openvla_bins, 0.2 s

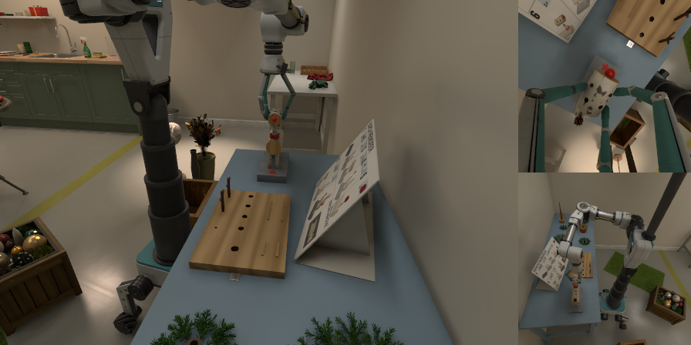R 43 -200 1013, -1 89 46, -99 -7 12, 44, tips 0 -41 199, 18 12 198, -19 12 197. Base. Camera 511, 1 -89 -46

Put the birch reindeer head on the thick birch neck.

127 130 129 127 128 128 42 128 128 128 128 128 128 128 128 128 128 128 128
